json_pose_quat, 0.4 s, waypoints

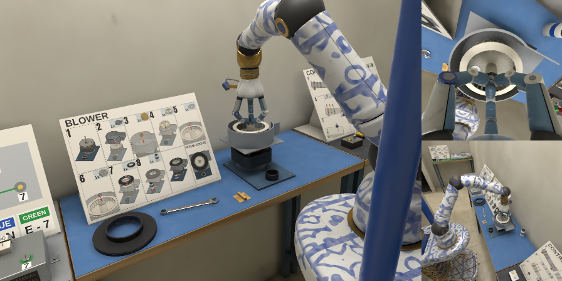R 540 93 986, 0 -1 -100, 10 -99 1, 10, tips 0 -14 132, 9 8 133, -12 4 133. Base. Camera -359 518 1351, 88 -28 -39, -33 -94 -7
{"arm": {"position": [0.540, 0.093, 0.986], "rotation": [0.003, 0.999, 0.050, 0.001], "gripper": 0.010, "thumb": [0.000, -0.014, 0.132], "index": [0.009, 0.008, 0.133], "middle": [-0.012, 0.004, 0.133]}, "base": [0.000, 0.000, 0.000]}

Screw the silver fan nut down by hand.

{"arm": {"position": [0.540, 0.093, 0.984], "rotation": [0.001, 0.880, 0.476, -0.002], "gripper": 0.000, "thumb": [0.000, -0.008, 0.129], "index": [0.002, 0.000, 0.126], "middle": [-0.002, 0.002, 0.127]}}
